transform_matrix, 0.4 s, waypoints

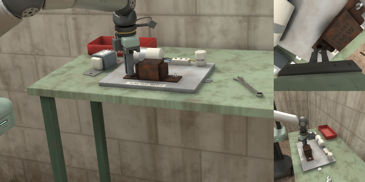R 472 377 914, 0 0 -100, 68 -73 0, 12. Camera 1071 -877 1388, -39 84 -37, 92 39 -8
matrix: 0.729 0.684 0.000 0.472 0.684 -0.729 0.003 0.377 0.002 -0.002 -1.000 0.914; gripper: 0.012

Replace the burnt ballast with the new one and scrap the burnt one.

matrix: 0.729 0.685 0.000 0.472 0.685 -0.729 0.003 0.376 0.002 -0.002 -1.000 0.914; gripper: 0.027
